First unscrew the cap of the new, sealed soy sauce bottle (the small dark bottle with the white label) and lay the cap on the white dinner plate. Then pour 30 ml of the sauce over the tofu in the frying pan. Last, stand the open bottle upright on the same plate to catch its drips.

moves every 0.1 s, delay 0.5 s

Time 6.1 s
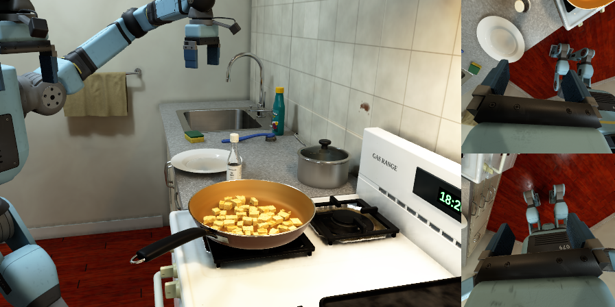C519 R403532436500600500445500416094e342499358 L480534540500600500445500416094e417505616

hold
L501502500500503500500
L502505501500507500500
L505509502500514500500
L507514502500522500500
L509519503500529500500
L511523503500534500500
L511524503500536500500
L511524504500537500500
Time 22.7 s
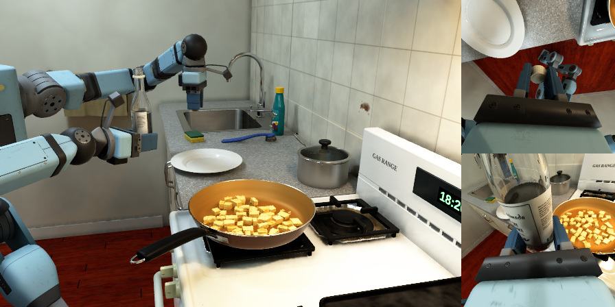C519 R451570477565514575576500434045e364565360 L475572557499600499474499403026e416563632

L511536538501519500500
L511536536501518499500e483513504
L510536532500516499500e485508504
L509536528500514500500
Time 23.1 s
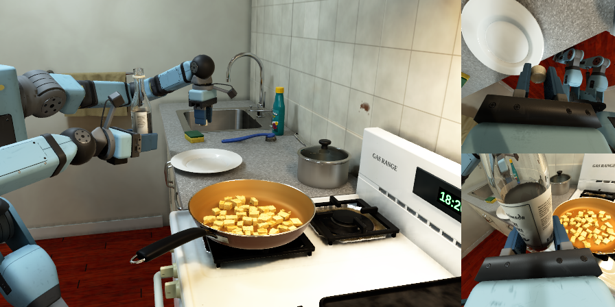C519 R451570477565514575576500434045e364565360 L480588574499600499448499415026e406576635

L507536520500510500500
L504535512500506499500
L502532506
L501528502
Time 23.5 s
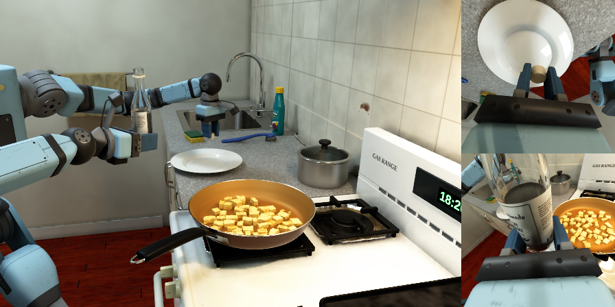C519 R451570477565514575576500434045e364565360 L485605591499600500426499433026e399583637

L500522500
L500516499
L500510499
L500505500
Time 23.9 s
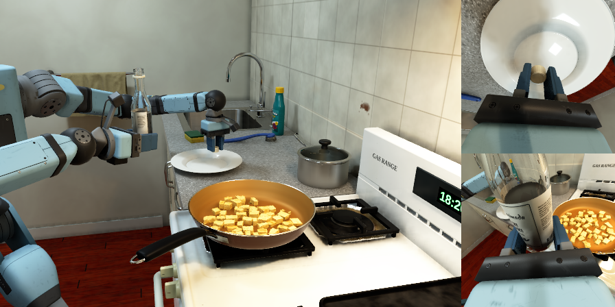C519 R451570477565514575576500434045e364565360 L487621599499600500418499443026e396586637

L499502500
hold
hold
hold
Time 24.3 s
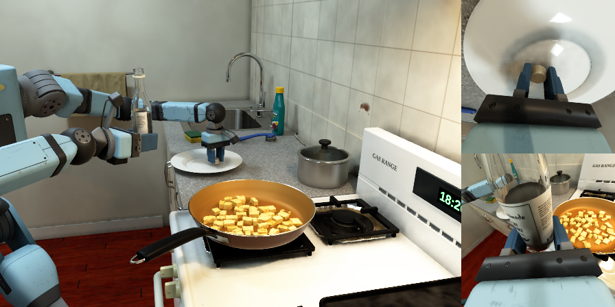C519 R451570477565514575576500434045e364565360 L488630599500600500418499443026e395587637

L500503500500500500515
L500502500
L500501500
L500494500
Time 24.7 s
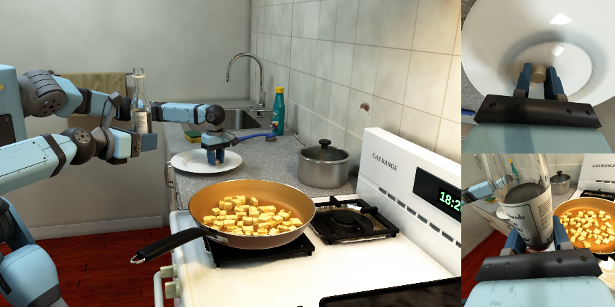C519 R451570477565514575576500434045e364565360 L488630599500600500418500443026e395587637

L499484499e501495501
L498473497499501500500
L498467493497502500504
L495464485495503499500
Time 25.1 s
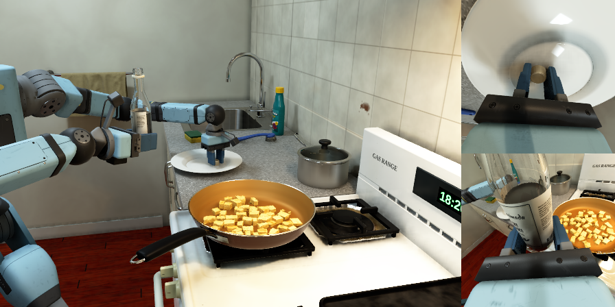C519 R451570477565514575576500434045e364565360 L488630599500600500417500443040e395587637

L492463477493505498505
L489463469490506497500
L488465462487507497506e502504498
L487466459486508497500e504503498
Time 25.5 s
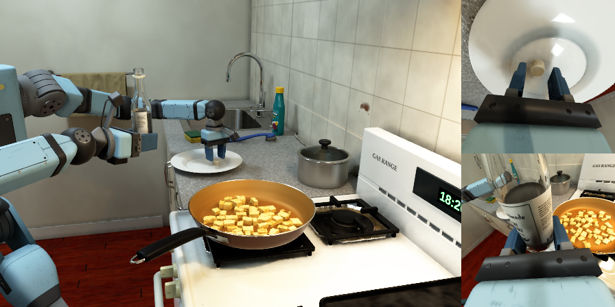C519 R451570477565514575576500434045e364565360 L487622598500600499417499444045e395586637

L486466458486509496505e505503497
L486466457486509496500
L486465458486508497506
L486465458485508497500
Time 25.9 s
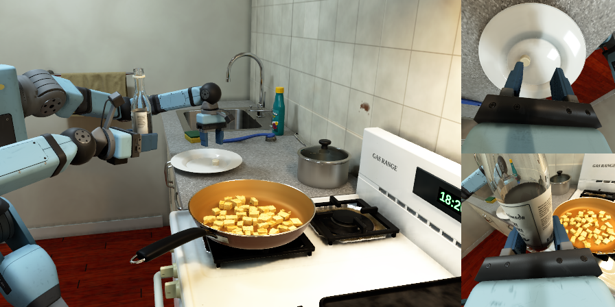C519 R451570477565514575576500434045e364565360 L483606586503599485413496451056e396588636

L485466457485509496505
L485469456486509497500
L484470455486508497506e512491498
L484472453486508496500e512487499
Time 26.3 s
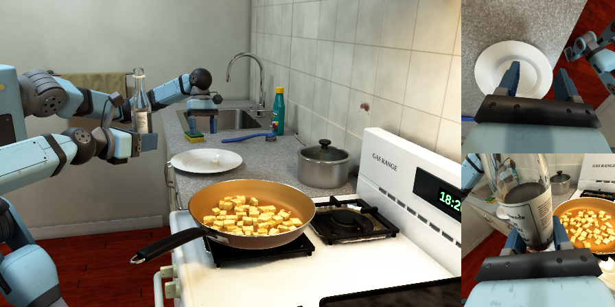C519 R451570477565514575576500434045e364565360 L477590567505593465407492465067e399589634

L483475452486508497505
L483476452486508497500
L483477451485509496505
L483477451485509496500
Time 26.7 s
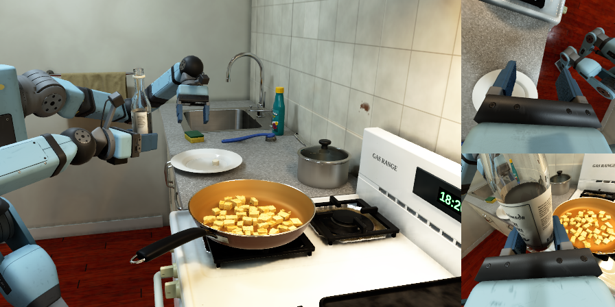C519 R451570477565514575576500434045e364565360 L470576548504584445403491479078e405586633

L483477452486508497506
L484479452488507497500
L485481453489506497500
L488486456491504498500
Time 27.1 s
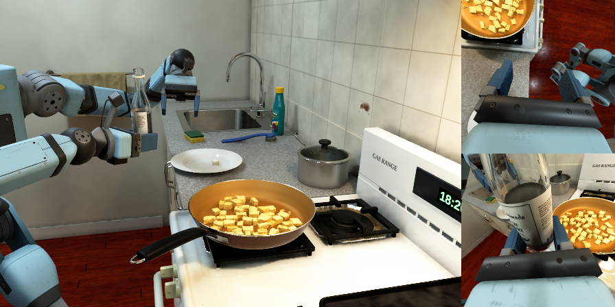C519 R451570477565514575576500434045e364565360 L462564527500570429400493493088e412579631

L492491461494502499500e513439489
L496496469497501500500e512451487
L499499478
L501500489
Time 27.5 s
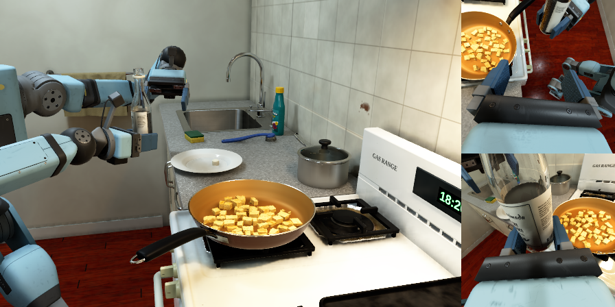C519 R451570477565514575576500434045e364565360 L454555506494556417400498506094e419560630

L500501496
L500500499
hold
hold
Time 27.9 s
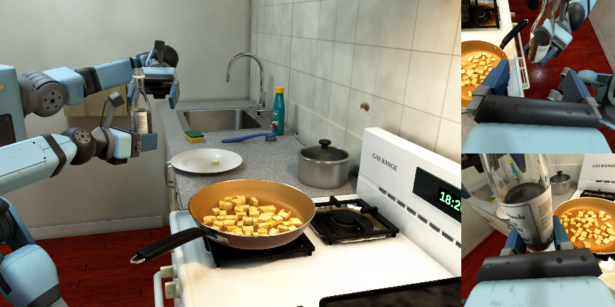C519 R451570477565514575576500434045e364565360 L450551491491550414401500510094e424538625

hold
L499501496
L499503491500500500484
L498505484
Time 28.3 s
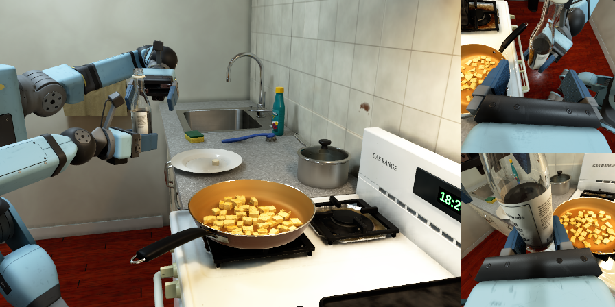C519 R451570477565514575576500434045e364565360 L450551489491550414400500510094e425536624

L497507478500501499474
L497507475
L497507475500500500496
L497506479
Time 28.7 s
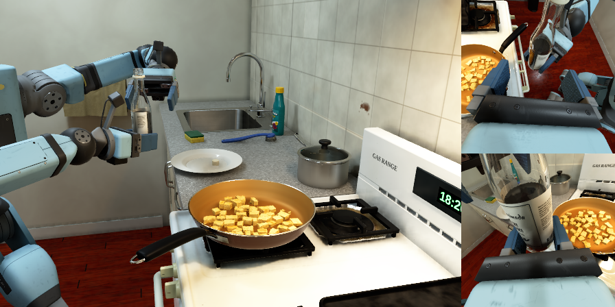C519 R451570477565514575576500434045e364565360 L450552487491550414400500510094e426534622

L498504484
L499502489
L499501493
hold
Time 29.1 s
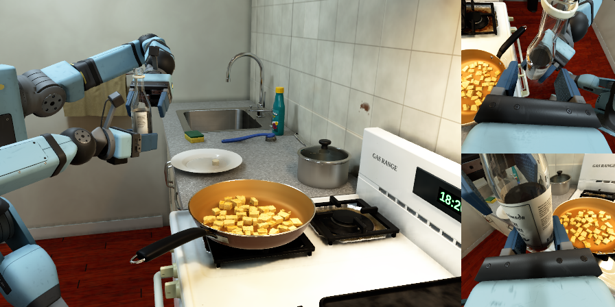C519 R451570477565514575576500434045e364565360 L449555477491550414401500511063e431522613

hold
L500500501500500500460
L500500500501500500460
L500500500500500500460
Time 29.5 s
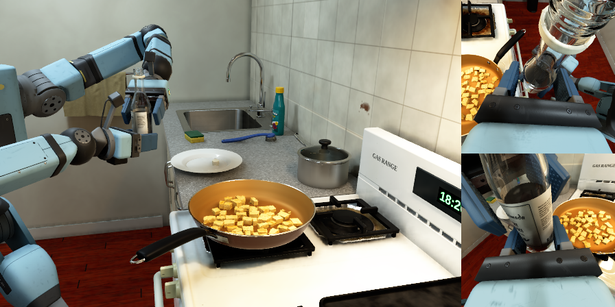C519 R451570477565514575576500434045e364565360 L448556471491550414401500511063e434518608

L500500500500500500460
L499500500500500500490
L499500500500500500490
L499500500500500500490
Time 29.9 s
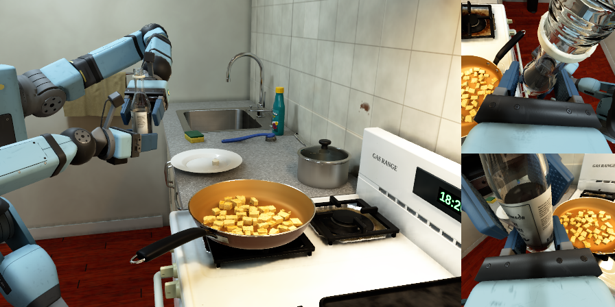C519 R451570477565514575576500434045e364565360 L448557471491550414401500511061e434518607

hold
hold
hold
hold
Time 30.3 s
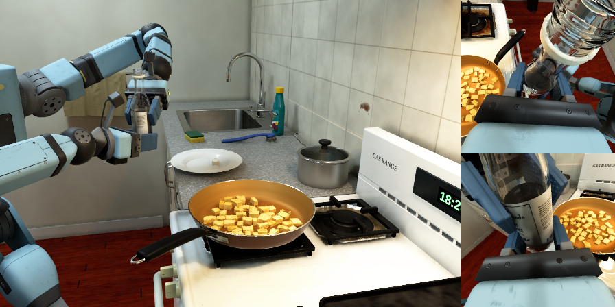C519 R451570477565514575576500434045e364565360 L448556470491550414401500510045e434518607

hold
hold
hold
R500499500500500500540
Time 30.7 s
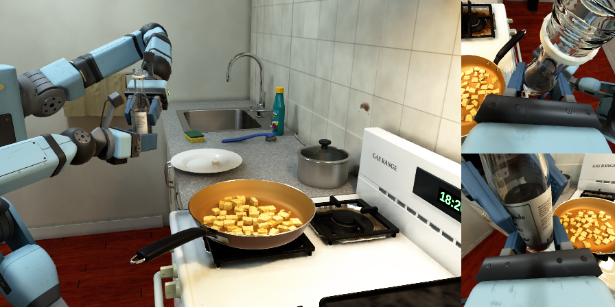C519 R451570477565514575576500435045e364565360 L448557470491550414401500510045e434517607

hold
hold
hold
hold
hold
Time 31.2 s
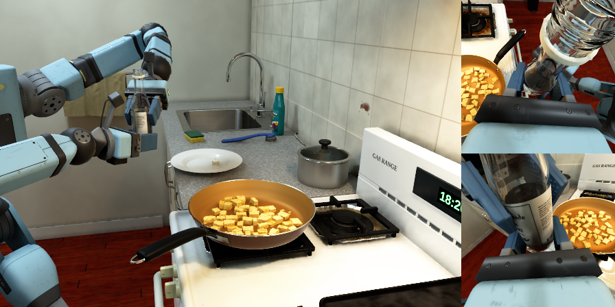C519 R451570477565514575575499434045e364565360 L448556470491550414401500510045e434517607

hold
hold
R498501498
R495502494
